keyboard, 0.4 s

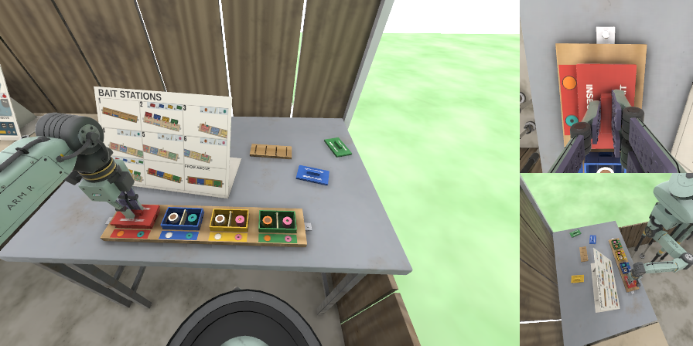R -345 461 311, -3 100 1, 3 -1 100, 11. Base. Camera 522, 0 72 70, 100 0 0

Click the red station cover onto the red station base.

> a2 x11
